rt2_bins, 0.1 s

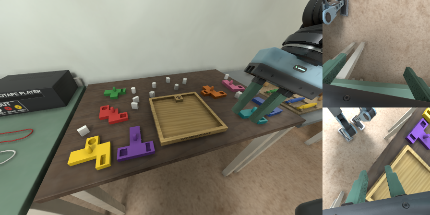R 388 -241 200, -10 40 -91, 51 81 29, 33. L 161 505 114, -1 0 -100, 1 100 0, 110. Base. Head -10 40. Camera 241 -14 371, 75 -13 -65, -17 -99 0

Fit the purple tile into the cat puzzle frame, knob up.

0 129 136 128 119 126 129 178 128 128 128 128 128 128 0 128 128 128 128 128
